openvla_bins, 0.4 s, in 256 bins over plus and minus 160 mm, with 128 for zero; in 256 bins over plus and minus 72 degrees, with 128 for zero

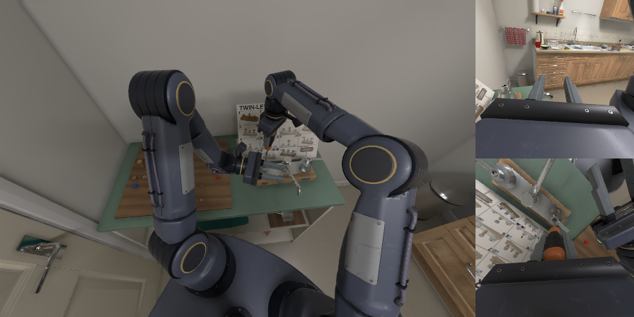R 121 -67 648, 1 62 79, -65 60 -47, 29. L 146 50 578, 98 19 -9, -21 77 -60, 36. Base. Head 25 52. Camera 1584, 0 -62 -79

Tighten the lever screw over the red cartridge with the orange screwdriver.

128 126 125 128 94 84 1 128 128 128 128 128 128 83 128 128 128 128 128
